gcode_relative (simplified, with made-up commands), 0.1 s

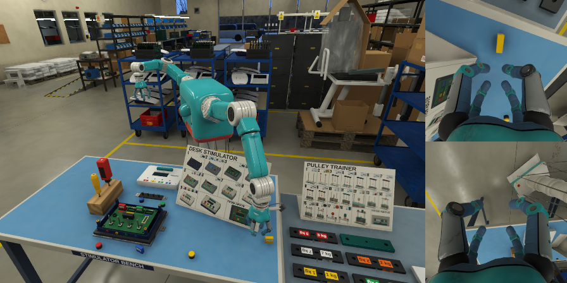R 362 -361 323, -1 0 -100, -13 99 0, 61, tips 0 -37 123, 37 0 123, 0 37 123, -37 0 123. L 22 783 61, 0 0 -100, -52 86 0, 32, tips 0 23 123, 23 0 123, 0 -23 123, -23 0 123. Base. Camera 383 1369 800, -26 -85 -45, -95 31 -2

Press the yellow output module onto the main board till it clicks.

T1 G91 G1 X0.0 Y0.0 Z0.0 A0.0 B0.0 C0.0 S60.6
T2 G91 G1 X-11.9 Y8.2 Z-2.0
